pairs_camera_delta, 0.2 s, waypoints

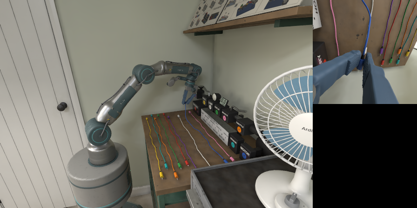R 205 -10 1241, -21 89 41, -98 -21 -4, 11. Base. Camera 568, -7 -93 -35

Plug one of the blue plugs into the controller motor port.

position x=+12 y=+4 z=-64 rotation rx=+2.8 ry=+14.5 rz=+5.0 grip=-2 | base forward=+0 left=+0 turn_left=+0.0
